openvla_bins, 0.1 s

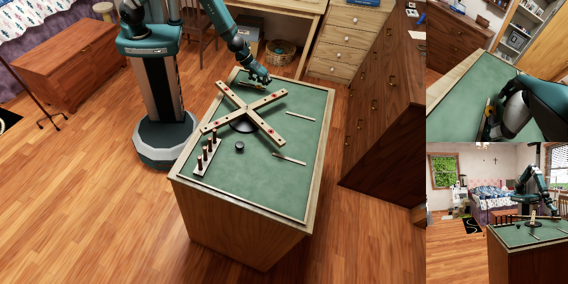R 229 -292 1137, 15 48 86, 81 44 -39, 25, tips 16 19 107, 16 74 108, 6 43 75. Base. Camera 767, -1 -61 -79

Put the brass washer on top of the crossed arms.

128 129 130 128 128 128 66 128 128 128 128 128 128 128 128 128 128 128 128
